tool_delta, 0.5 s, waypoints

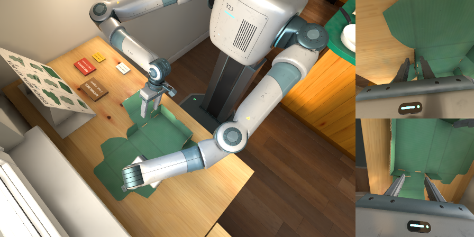R -57 888 499, -17 97 -17, -67 -24 -70, 69. L 6 937 244, 34 87 36, -73 0 69, 36. Base. Camera 983, 8 88 46, 100 -9 0

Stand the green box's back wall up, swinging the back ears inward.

R500496506500500500501 L502504499500500500464 B500500500
